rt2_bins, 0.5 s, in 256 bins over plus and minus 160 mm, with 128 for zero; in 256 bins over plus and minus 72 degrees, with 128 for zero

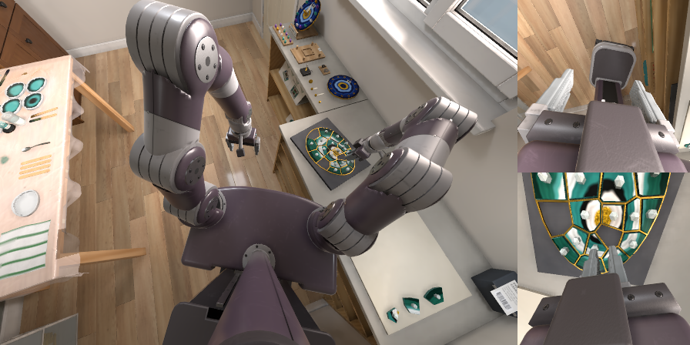R 442 -360 839, 10 18 -98, 86 -51 -1, 18. L 327 126 964, 0 0 -100, 0 -100 0, 94. Base. Camera -2 8 1587, 36 6 -93, 17 -99 0

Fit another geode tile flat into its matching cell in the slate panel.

0 39 69 128 115 137 81 207 128 128 128 128 128 128 0 128 128 128
